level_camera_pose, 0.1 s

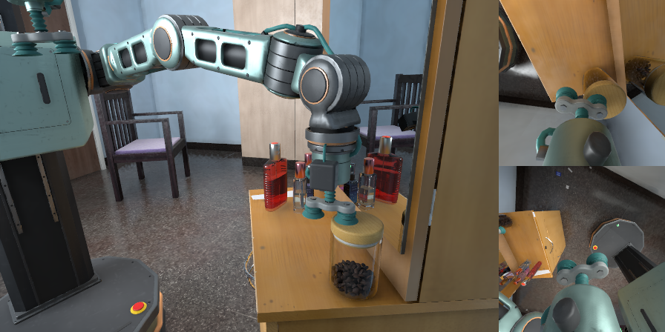R -266 -47 398, 2 100 4, -98 3 -20, 40. L 108 200 371, 1 100 1, 87 0 -49, 0. Camera 913, -2 29 96, 100 5 0
R434488350502600504402503480040 L527550343501600501587500451000

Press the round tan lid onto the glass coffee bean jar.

R433488350 L526552343499600502587502451000
